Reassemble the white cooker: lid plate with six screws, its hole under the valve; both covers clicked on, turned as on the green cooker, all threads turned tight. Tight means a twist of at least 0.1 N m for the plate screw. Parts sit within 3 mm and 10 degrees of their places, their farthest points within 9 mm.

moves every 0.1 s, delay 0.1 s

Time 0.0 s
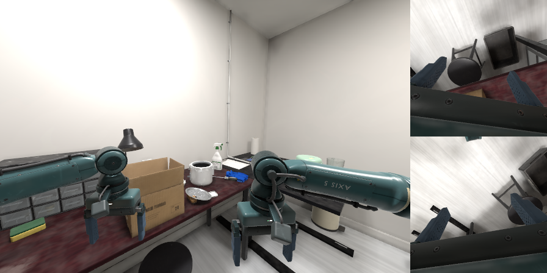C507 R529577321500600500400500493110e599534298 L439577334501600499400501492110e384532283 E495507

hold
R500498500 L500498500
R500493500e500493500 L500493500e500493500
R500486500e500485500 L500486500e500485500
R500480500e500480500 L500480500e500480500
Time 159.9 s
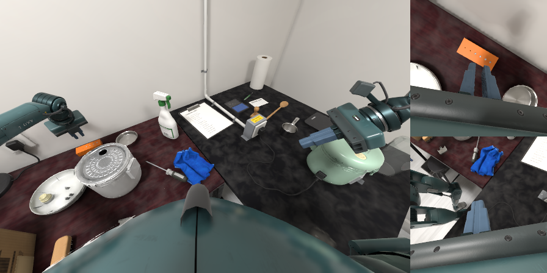C547 R563572313430571510514501599000e630536239 L351616363469593520558502581013e374552279 E498547

L484516505503485503500
L487521504502490502500
L491526503501496501500
L495530501
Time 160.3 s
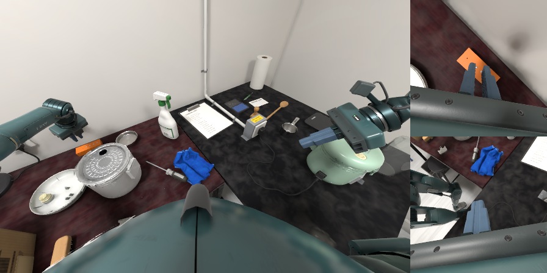C547 R563572313430571510514501599000e630536238 L344623366461591516539500592013e380556285 E498547

L499527500
L500514500
hold
hold
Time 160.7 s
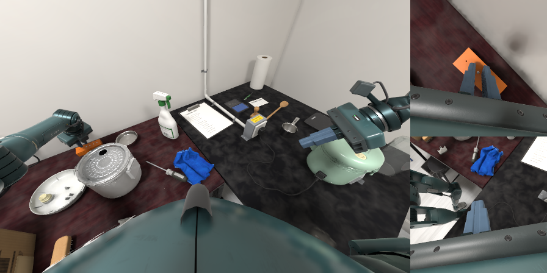C547 R563572313430571510514501599000e630536238 L342634366461591516538500592013e386561289 E498547

hold
L500501501
L500503501
L501504501
L501505501
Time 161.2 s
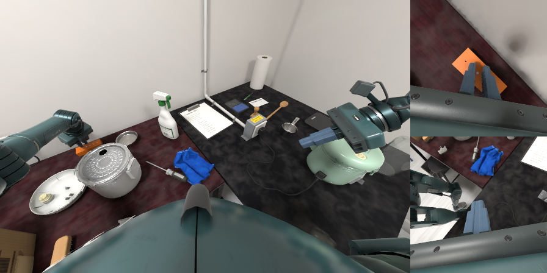C547 R563572313430571510514501599000e630536239 L342634366461591516538500592013e386561289 E498547

L500504501
L500504501
L500503500
L500503500
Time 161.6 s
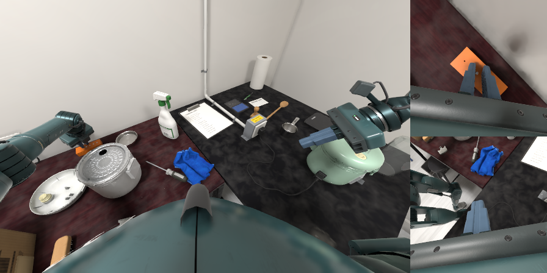C547 R563572313430571510514501599000e630536239 L342636367461591516538500592013e388562291 E498547

L500503500
L501503500
L500500500
hold
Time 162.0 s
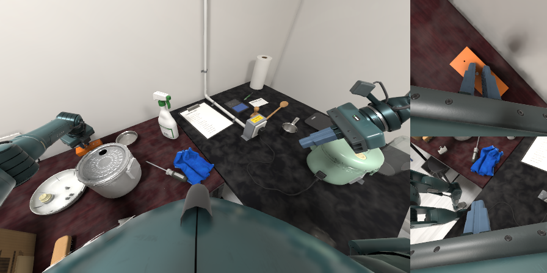C547 R563572313430571510514501599000e630536239 L342637367461591516538500592013e389563291 E498547

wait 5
L500500500500500500497
L500500499
hold
L500500499500500500497
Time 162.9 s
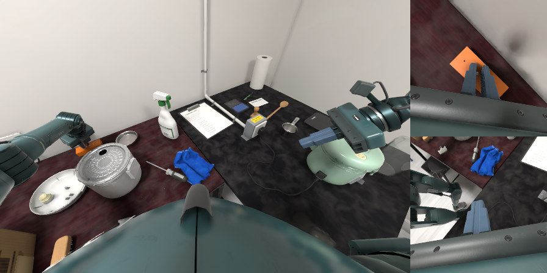C547 R563572313430571510514501599000e630536239 L342637366461591516538500592010e388563291 E498547

L500500500
L500500500500500500497
hold
hold
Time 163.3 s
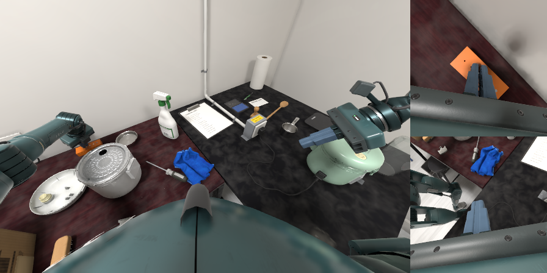C547 R563572313430571510514501599000e630536239 L342637366461591516538500592003e388563290 E498547

L500500500500500500507
hold
hold
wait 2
L500498500
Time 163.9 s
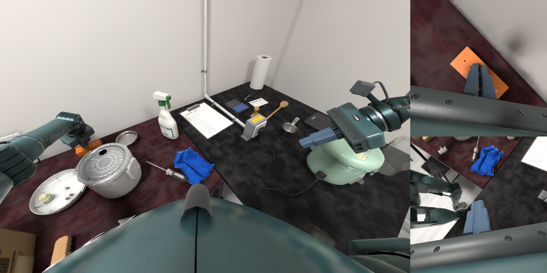C547 R563572313430571510514501599000e630536239 L342636366461591516538500592004e388563290 E498547

L500496500
L499495500
L499494500
L500491500
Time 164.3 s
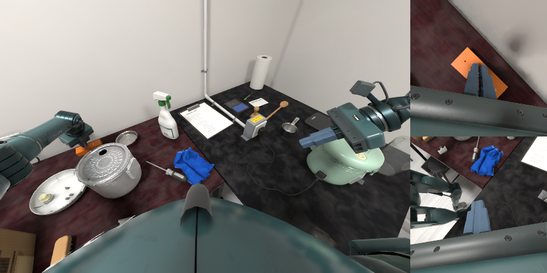C547 R563572313430571510514501599000e630536239 L342635366461591516538500592004e387562290 E498547

L501489500
L500487500
L502484500
L513478495
